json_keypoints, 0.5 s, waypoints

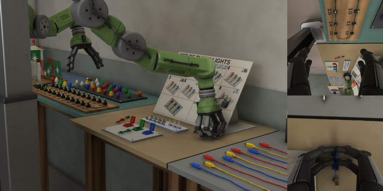R 492 -402 2, 0 -20 -98, -100 3 0, 0, tips 18 -8 131, 18 6 131, -18 11 131, -18 -11 131. L 401 260 201, -6 -37 -93, 99 -14 -1, 126, tips 18 74 147, 18 -74 147, -18 -74 147, -18 74 147. Base. Camera -715 -1334 489, 66 72 -21, 73 -68 0
{"right": {"points": [492.4, -377.8, 119.8, 501.9, -402.6, 2.4, 481.9, -401.9, 2.3], "thumb": [18.4, -8.1, 130.6], "index": [18.4, 6.3, 130.8], "middle": [-18.4, 11.1, 130.9], "ring": [-18.4, -10.7, 131.0]}, "left": {"points": [407.8, 304.2, 312.3, 473.4, 250.0, 200.5, 328.7, 270.4, 201.3], "thumb": [18.4, 74.0, 146.6], "index": [18.4, -74.1, 146.5], "middle": [-18.4, -74.1, 146.5], "ring": [-18.4, 74.1, 146.5]}, "base": [0.0, 0.0, 0.000]}

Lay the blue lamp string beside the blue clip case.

{"right": {"points": [491.1, -377.1, 140.1, 501.4, -402.5, 22.9, 481.5, -401.9, 22.7], "thumb": [18.4, -6.1, 129.1], "index": [18.4, 1.7, 128.7], "middle": [-18.4, 6.7, 128.7], "ring": [-18.4, -6.4, 128.7]}, "left": {"points": [408.1, 304.3, 312.2, 473.6, 250.0, 200.4, 329.0, 270.4, 201.2]}, "base": [-0.5, -0.3, 0.000]}
